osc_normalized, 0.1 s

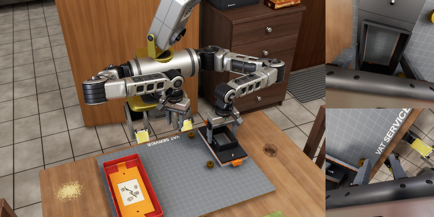R 290 -33 92, 0 0 -100, -69 -72 0, 42. L 398 124 60, 0 0 -100, 2 -100 0, 94. Base. Camera 1303 -369 968, -77 22 -60, 31 95 -5

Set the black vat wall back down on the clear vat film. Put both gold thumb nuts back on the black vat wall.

[0.000, 0.000, 0.000, 0.000, 0.000, 0.260, 0.24, 0.001, -0.004, 0.065, 0.003, -0.002, 0.008, -0.72, 0.000, 0.000, 0.000]
